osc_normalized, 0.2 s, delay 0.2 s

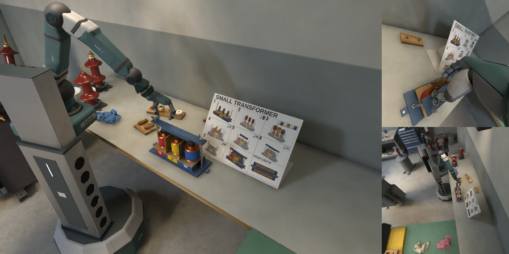R 168 -464 190, 0 0 -100, 19 -98 0, 45, tips 22 15 125, 21 76 125, 4 75 125. Base. Camera -733 -925 814, 77 28 -57, 32 -95 -4

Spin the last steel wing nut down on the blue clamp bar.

[-0.052, 0.061, 0.000, 0.001, -0.001, -0.026, 0.19, -0.016, -0.003, -0.004, 0.000, 0.000, 0.000, 0.000, 0.000, 0.000, 0.000, 0.000, 0.000]
